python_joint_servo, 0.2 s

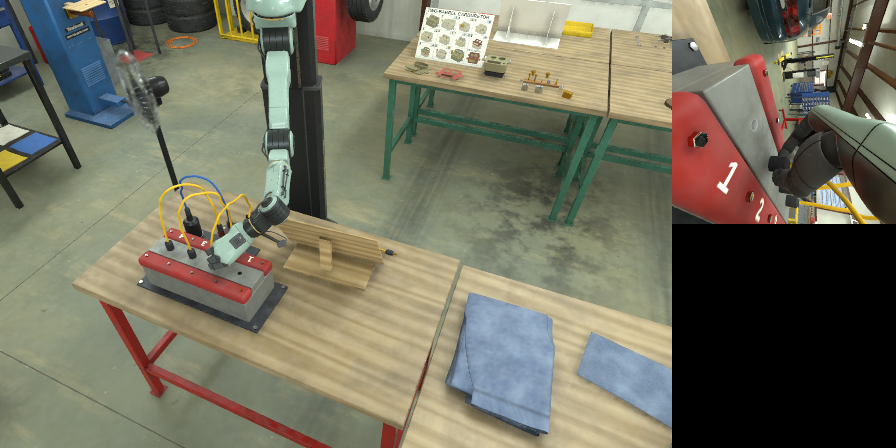R joints -8 49 45 -58 -77 21, 815 -102 145, -22 -69 -69, 92 -38 9, 9, tips 17 35 148, 21 71 150, 8 54 75, -14 52 67. Torso joints 669. Base. Camera 1749 381 1186, -73 -8 -67, -9 100 -2
arm.servo_j([-0.137, 0.853, 0.793, -1.015, -1.340, 0.365])
arm.gripper.move(0.009)
arm.move_thumb(0.017, 0.035, 0.148)
arm.move_index(0.021, 0.071, 0.150)
arm.move_middle(0.008, 0.054, 0.075)
arm.move_ring(-0.014, 0.052, 0.067)
torso.move(0.669)
base.move(0.000, 0.000, 0.000)

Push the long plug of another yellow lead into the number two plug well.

arm.servo_j([-0.133, 0.860, 0.742, -1.015, -1.320, 0.394])
arm.gripper.move(0.000)
arm.move_thumb(0.025, 0.069, 0.134)
arm.move_index(0.028, 0.037, 0.134)
arm.move_ring(-0.014, 0.052, 0.066)
